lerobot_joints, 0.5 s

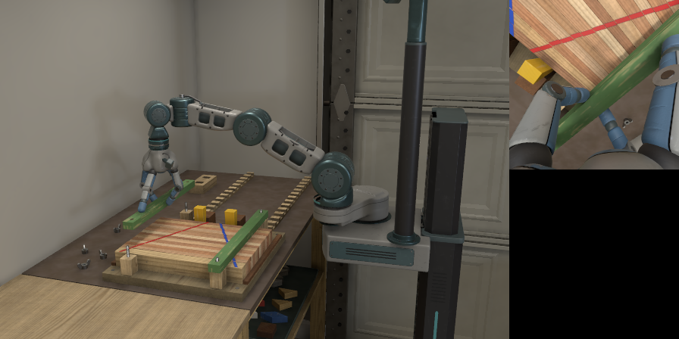R joints -61 60 53 37 -33 90 38, 644 203 138, 0 0 -100, 100 -4 0, 26, tips 0 -22 156, 120 0 142, 0 22 157, -121 0 140. Torso joints 584. Base. Camera -79 1640 679, 28 -92 -27, -96 -28 -1
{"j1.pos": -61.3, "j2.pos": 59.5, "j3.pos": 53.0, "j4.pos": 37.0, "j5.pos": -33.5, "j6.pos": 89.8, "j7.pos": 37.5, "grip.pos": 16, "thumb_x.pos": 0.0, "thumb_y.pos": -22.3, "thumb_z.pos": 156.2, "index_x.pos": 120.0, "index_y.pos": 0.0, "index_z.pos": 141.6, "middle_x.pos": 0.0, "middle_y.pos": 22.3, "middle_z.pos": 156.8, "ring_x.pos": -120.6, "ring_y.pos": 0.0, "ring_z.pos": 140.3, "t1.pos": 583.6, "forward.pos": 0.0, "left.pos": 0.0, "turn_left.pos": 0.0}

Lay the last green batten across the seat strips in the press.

{"j1.pos": -69.4, "j2.pos": 59.3, "j3.pos": 55.2, "j4.pos": 34.9, "j5.pos": -30.1, "j6.pos": 89.8, "j7.pos": 42.0, "grip.pos": 7, "thumb_x.pos": 0.0, "thumb_y.pos": -3.4, "thumb_z.pos": 145.9, "index_x.pos": 112.9, "index_y.pos": 0.0, "index_z.pos": 147.0, "middle_x.pos": 0.0, "middle_y.pos": -8.0, "middle_z.pos": 138.2, "ring_x.pos": -113.8, "ring_y.pos": 0.0, "ring_z.pos": 145.5, "t1.pos": 583.7, "forward.pos": 0.0, "left.pos": 0.0, "turn_left.pos": 0.0}
